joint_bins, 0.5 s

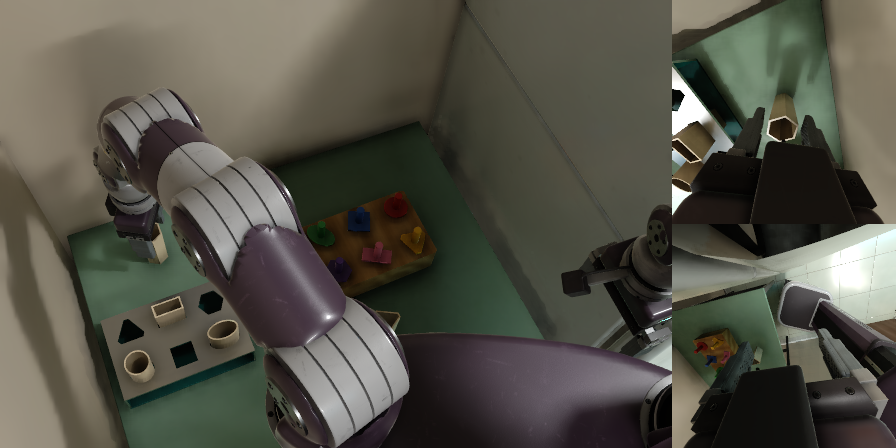R joints -14 -5 39 139 0 7 79, 229 -147 314, 0 0 -100, -91 -42 0, 94. L joints 42 73 24 56 0 27 45, 404 495 74, 0 0 -100, 100 -4 0, 54. Torso joints 889. Base. Camera -141 208 1175, 48 -1 -88, 7 -100 5

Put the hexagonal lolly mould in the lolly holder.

128 128 128 128 128 128 128 255 128 122 130 133 128 128 124 67 128 128 128 128
